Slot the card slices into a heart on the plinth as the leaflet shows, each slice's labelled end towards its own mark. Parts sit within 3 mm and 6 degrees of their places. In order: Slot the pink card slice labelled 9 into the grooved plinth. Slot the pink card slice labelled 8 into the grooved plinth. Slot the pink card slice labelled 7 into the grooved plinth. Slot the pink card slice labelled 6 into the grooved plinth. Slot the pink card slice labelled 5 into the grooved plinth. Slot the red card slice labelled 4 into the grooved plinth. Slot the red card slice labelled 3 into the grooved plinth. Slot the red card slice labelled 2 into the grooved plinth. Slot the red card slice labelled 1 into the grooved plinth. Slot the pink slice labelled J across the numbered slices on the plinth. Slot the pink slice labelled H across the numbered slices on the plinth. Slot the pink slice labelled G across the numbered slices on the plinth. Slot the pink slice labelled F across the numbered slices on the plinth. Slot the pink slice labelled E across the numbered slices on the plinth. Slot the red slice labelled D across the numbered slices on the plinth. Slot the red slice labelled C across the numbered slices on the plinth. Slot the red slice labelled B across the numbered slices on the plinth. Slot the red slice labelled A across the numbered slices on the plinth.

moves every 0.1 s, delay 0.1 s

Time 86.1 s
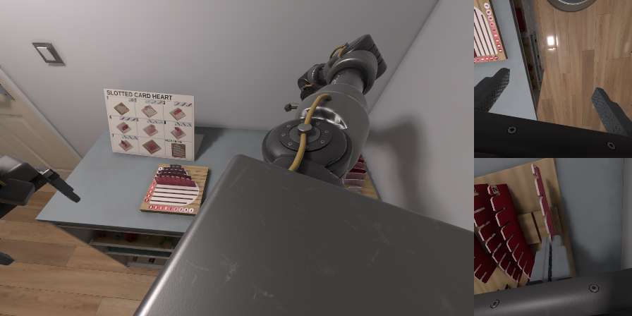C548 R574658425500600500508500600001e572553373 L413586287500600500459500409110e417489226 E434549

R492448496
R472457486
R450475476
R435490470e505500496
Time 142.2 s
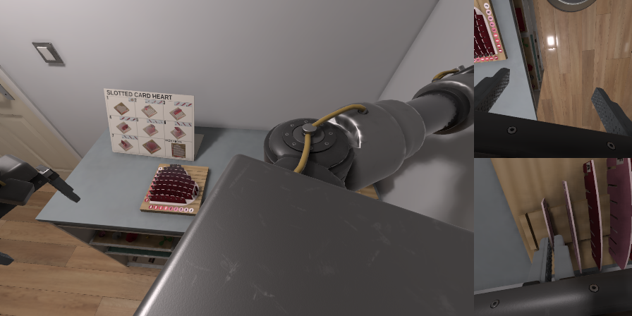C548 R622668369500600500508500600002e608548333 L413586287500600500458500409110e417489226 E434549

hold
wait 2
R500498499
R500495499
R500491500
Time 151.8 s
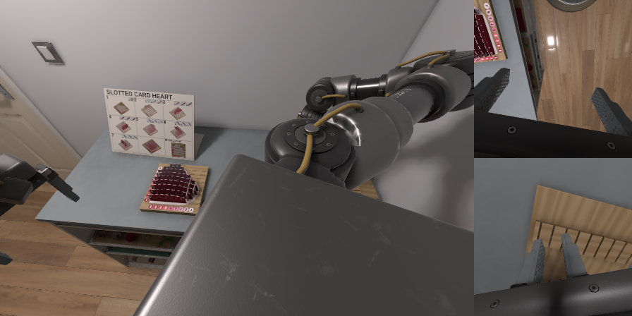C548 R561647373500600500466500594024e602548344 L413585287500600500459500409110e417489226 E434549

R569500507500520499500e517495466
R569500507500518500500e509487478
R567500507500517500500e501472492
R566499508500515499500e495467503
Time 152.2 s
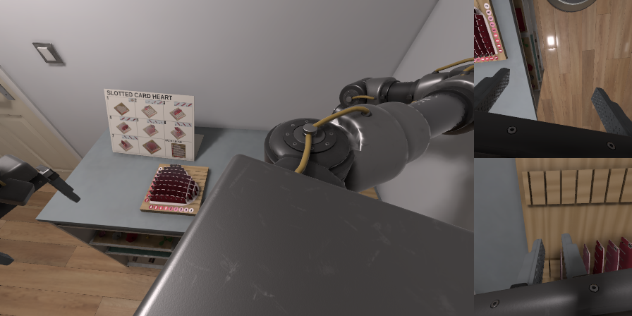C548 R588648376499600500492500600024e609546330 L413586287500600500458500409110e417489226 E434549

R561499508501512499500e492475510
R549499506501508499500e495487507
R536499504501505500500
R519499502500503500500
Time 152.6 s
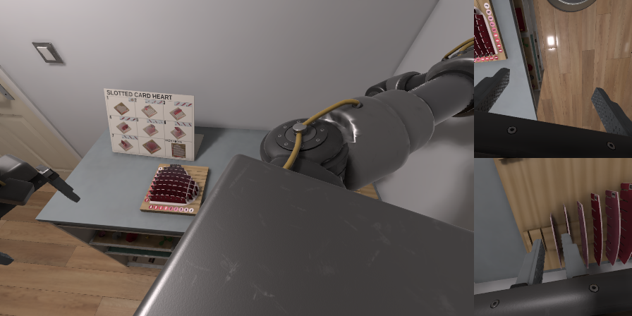C548 R610648378500600500506500600024e607536332 L413586287500600500459500409110e417490226 E434549

R507500500
hold
hold
hold
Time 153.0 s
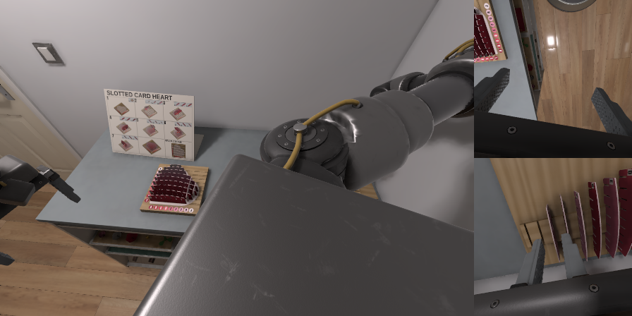C548 R613648378500600500508500600024e607536333 L413586287500600500459500409110e417490226 E434549

hold
R507503498
R514507497
R522516495
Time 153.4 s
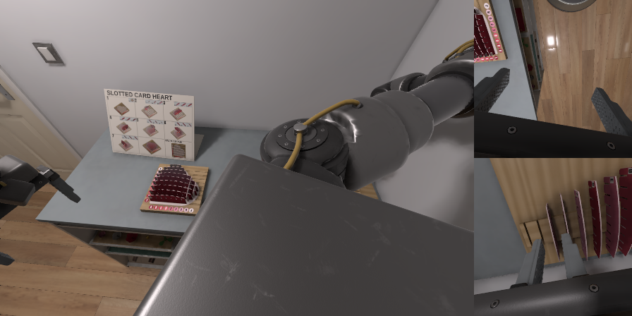C548 R615649378500600500508500600024e607536333 L413586287500600500459500409110e417490226 E434549

R524525494
R519533495
R510535498
R503530499
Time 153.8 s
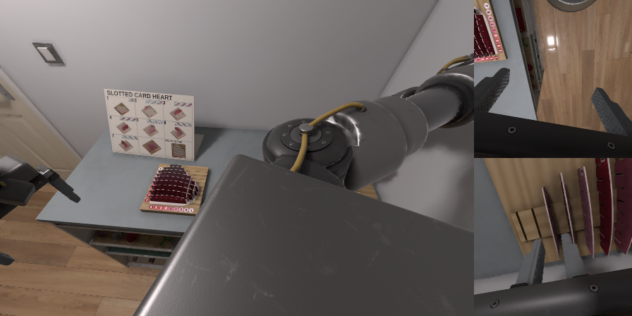C548 R623659376500600500508500600024e607544333 L413586287500600500458500409110e416490226 E434549

R501522500e500522502
R500511500
hold
hold
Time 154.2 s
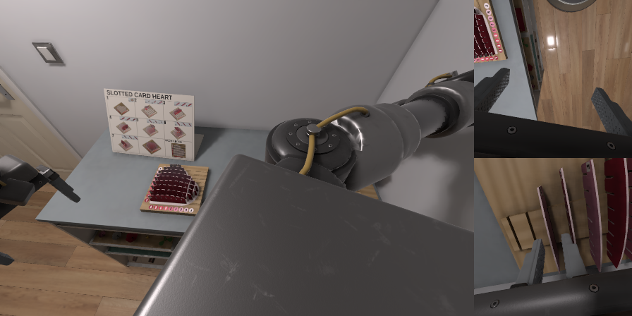C549 R623667376500600500508500600024e607553334 L413586287500600500458500409110e417489226 E434549

R500500499500500500476
hold
hold
hold
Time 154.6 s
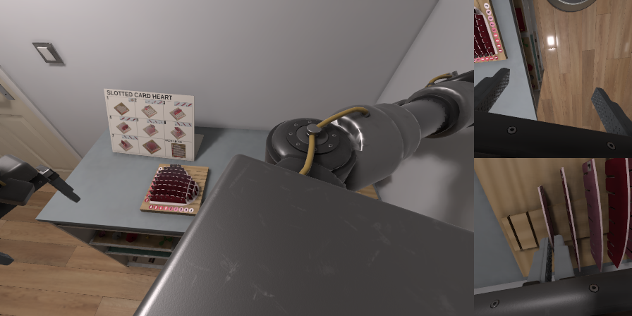C548 R623667376500600500508500600002e607553334 L413586287500600500459500409110e417489226 E434549

hold
hold
R500497500
R500494500
R500491500
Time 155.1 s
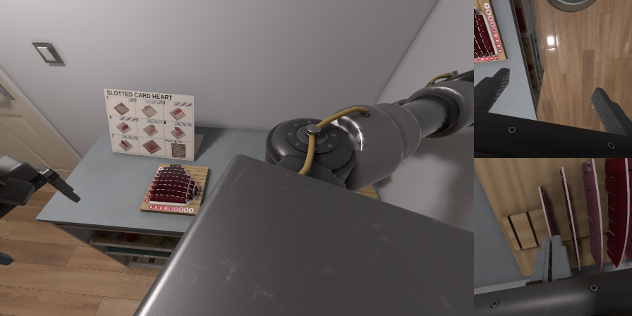C548 R623667376500600500508500600002e607552334 L413586287500600500459500409110e417489226 E434549

R499488500
R500482500
R499474499
R495461499500499500500
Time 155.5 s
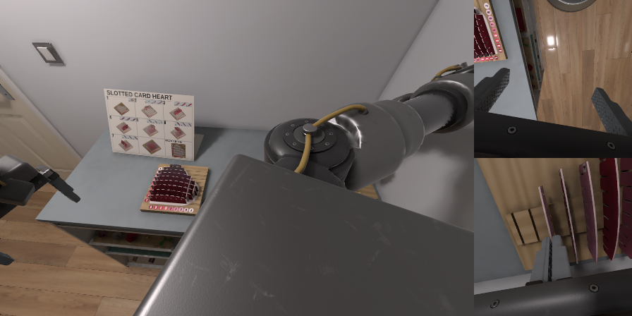C548 R623661376500600500508500600002e608548334 L413586287500600500459500409110e417489226 E434549

R486454498500497500500
R465463496500494500500e494457497
R443479495500490500500e489463506
R429492494500487500500e485471515
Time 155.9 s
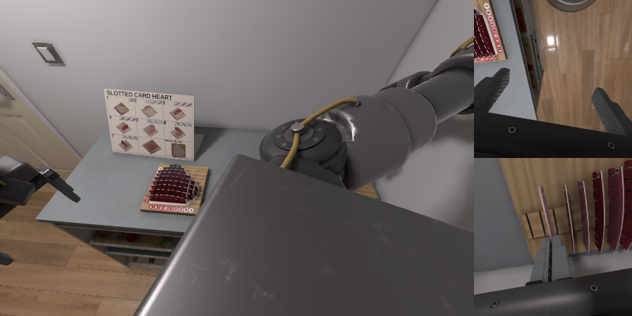C548 R614646376501600500503500600002e607533332 L413586287500600500459500409110e417489226 E434549

R427498494500485500500
R427501494500483501500
R429501494500482501500
R428500493500481501500e484502527
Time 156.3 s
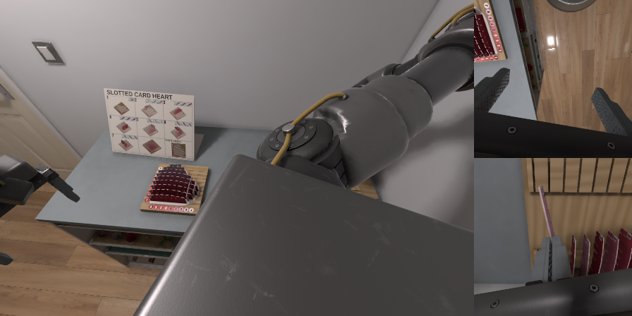C549 R586645373501600500482500598002e601524338 L413586287500600500459500409110e417489226 E434549

R429500493500480500500e483507530
R427500493500479501500e479512534
R427500493499478500500e474515539
R429500494499478500500
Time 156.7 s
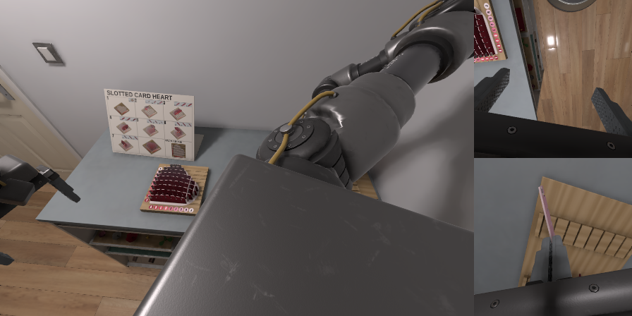C548 R558645370500600501456499590002e594527350 L413586287500600500459500409110e417489226 E434549

R428500494500477500500
R428501493500478501500
R427501493500478500500
R427500493500478500500
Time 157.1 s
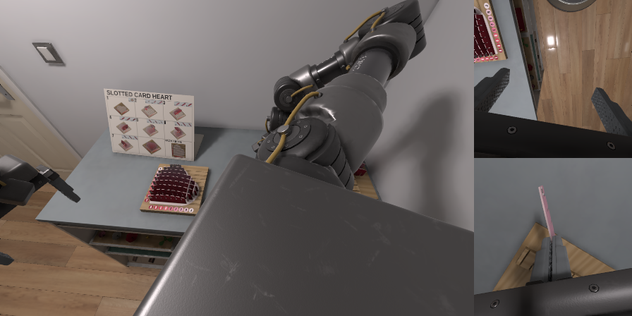C548 R530645368500600500431500572002e580535367 L413586287500600500459500409110e417489226 E434549

R428500493500478500500
R429500494500479500500
R428500494500479500500
R428500493500480500500e427532520
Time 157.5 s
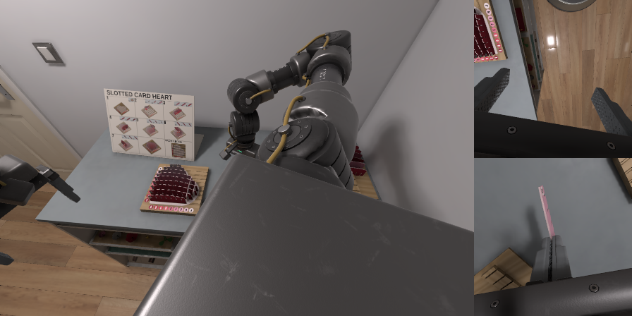C548 R501645365500600500413500548002e558552381 L413586287500600500458500409110e417489226 E434549

R428500492500482500500e423521514
R427499493501483500500e421505510
R429500492500484500500e423496504
R432500494500486500500e426484499
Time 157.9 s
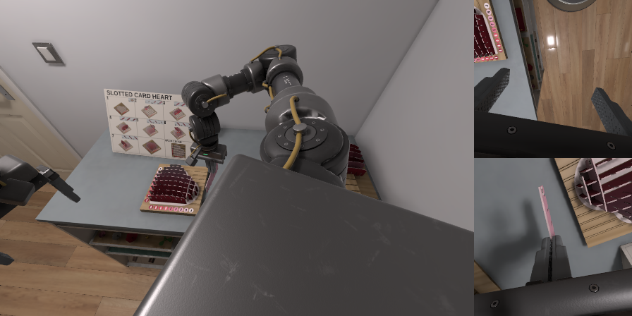C548 R473645362500600500403500525002e528561387 L413586287500600500459500409110e417489226 E434549

R437500494500488500500e431479494
R449499496501491501500e445479492
R464499497501494501500e461484493
R481499498
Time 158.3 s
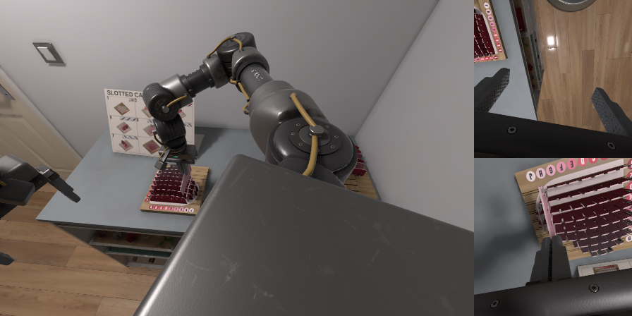C548 R450645361500600500401500510002e502554386 L413586287500600500459500409110e417489226 E434549

R493499499
hold
hold
hold
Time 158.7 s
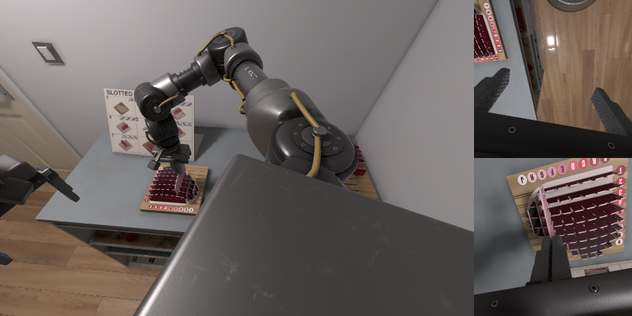C548 R446645360500600501400500509002e496551384 L413586287500600500459500409110e417489226 E434549

R500502499
R500504500
R501506500
R501506500
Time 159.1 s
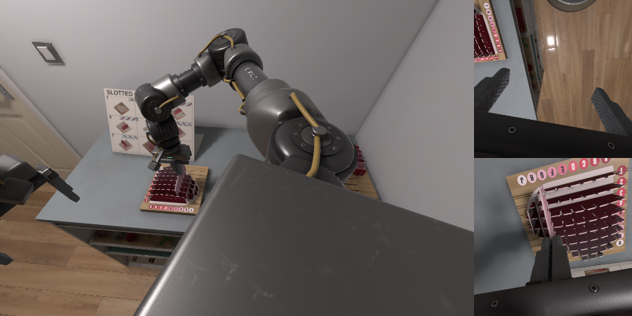C548 R447646360500600501400500509002e496552385 L413586287500600500459500409110e417489226 E434549

R501506500
R500506500
R500506500
R500506500
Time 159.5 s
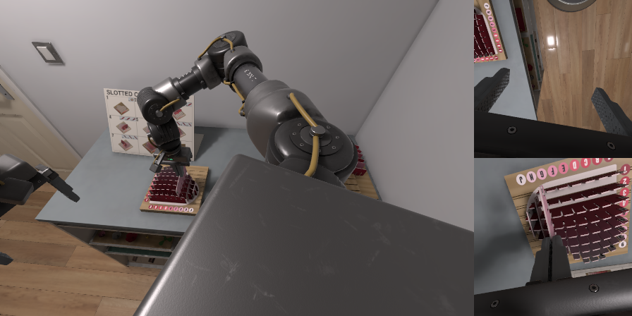C548 R447648360500600501400500509002e496553384 L413586287500600500459500409110e417489226 E434549

R500506500
R500506500
R500506499
R500506499
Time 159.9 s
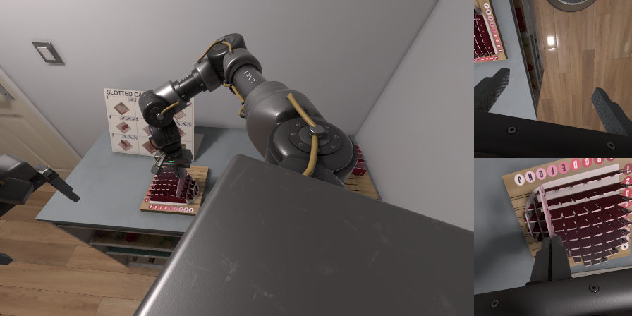C548 R447651360500600501400500509002e495555384 L413586287500600500459500409110e417489226 E434549

R500506500
R500506500
R500506500
R500506500
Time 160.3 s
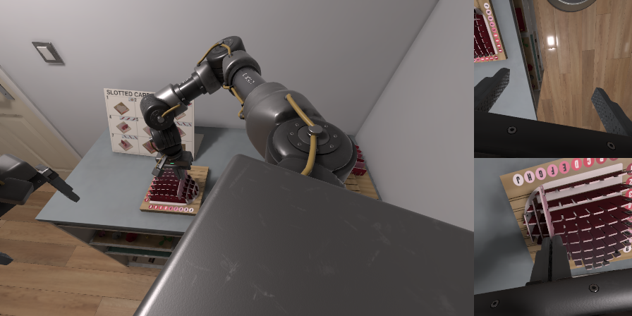C548 R447653360500600501400500509002e495556384 L413586287500600500459500409110e417489226 E434549

R500506500
R500506500
R500506499
R500506499
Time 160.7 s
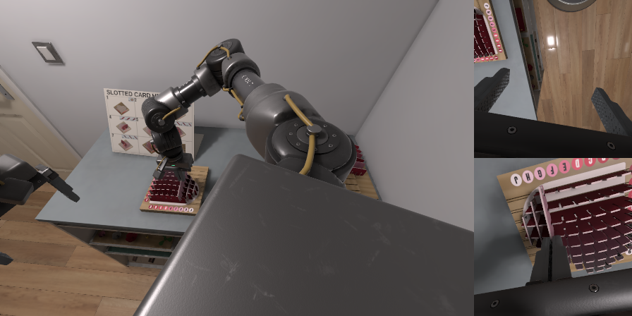C548 R447656360500600501400500509002e495558384 L413586287500600500459500409110e417489226 E434549

R500506500
R500506500
R500506500
R500506500
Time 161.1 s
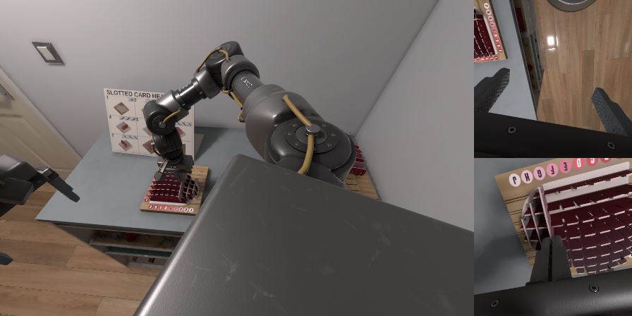C548 R447658360500600500400500509002e494559384 L413586287500600500459500409110e417489226 E434549

R500506500
R500505500500500499510
R500503499500500499507
R500500499
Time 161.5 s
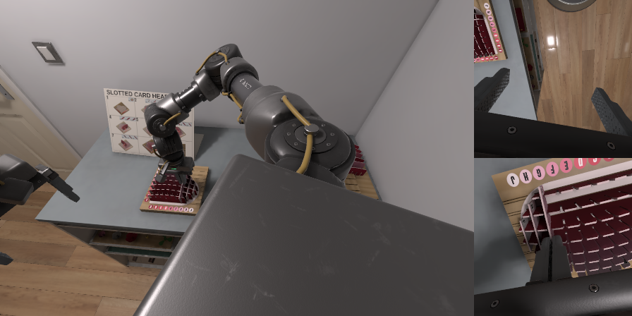C548 R447661360500600500400500509002e494561383 L413586287500600500459500409110e417489226 E434549

hold
hold
hold
hold
hold
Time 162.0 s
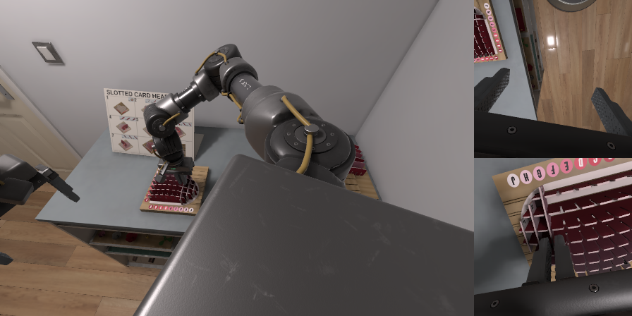C548 R447660360501600501400501509007e493561383 L413586287500600500459500409110e417489226 E434549

R501488500500500501500
R504477501500501501500
R517467504500505501500
R535467507500508500517
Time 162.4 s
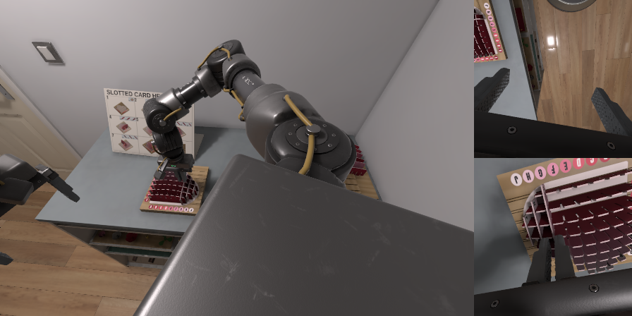C548 R448655361500600501400500510007e495558384 L413586287500600500459500409110e417489226 E434549

R554476510500512500500e555484511
R566488512499514500500
R572496514499516499500
R572499514500518499500
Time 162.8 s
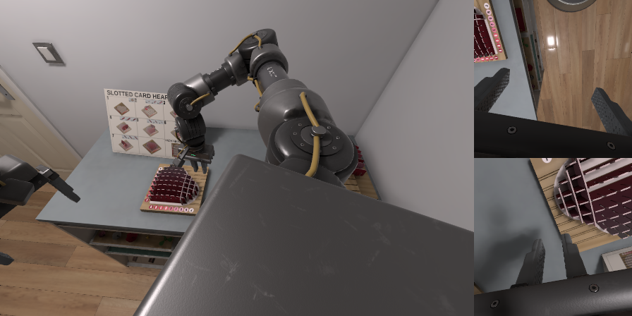C548 R469647365499600500404499526024e515553388 L413586287500600500458500409110e417489226 E434549

R571500514500519499500
R569500513500520500500
R571500514500521500500
R572500513500522500500
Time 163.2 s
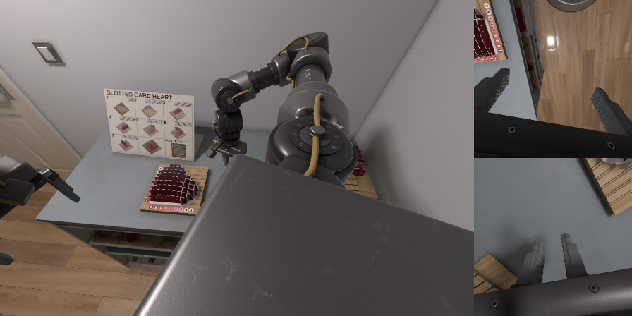C548 R497647370499600500414499551024e546554385 L413586287500600500459500409110e417489226 E434549

R571500514500522499500e575502463
R570500513500523499500e567496460 Le500500500
R569500513500523500500
R570499514500523499500
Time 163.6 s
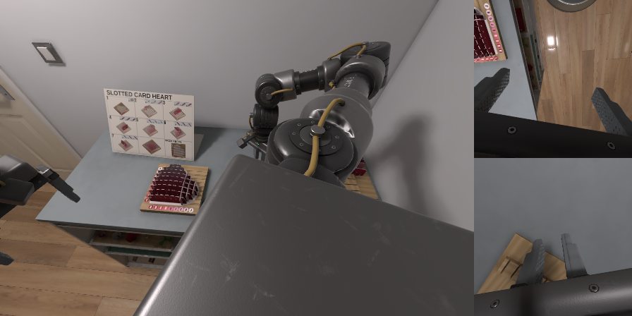C549 R524647376500600500433500575024e576554371 L413586287500600500459500409110e416489226 E434549

R569499514500523500500
R570500513500522500500e540494456
R571500514501522500500e533496458
R570500514501521499500e526496464
